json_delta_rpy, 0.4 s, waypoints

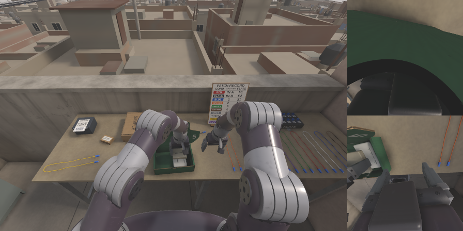R 473 -219 152, 7 7 -100, 9 -99 -6, 90. L 482 -39 101, -1 0 -100, 8 -100 0, 79. Base. Camera 26 -2 838, 72 -1 -69, -1 -100 0

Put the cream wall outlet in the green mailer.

{"right": {"position": {"x": -0.1, "y": 0.0, "z": 0.0}}, "left": {"position": {"x": -0.2, "y": -0.9, "z": -17.1}, "grip": 0.78}, "base": {"forward": 0.1, "left": -0.1, "turn_left": 0.0}}
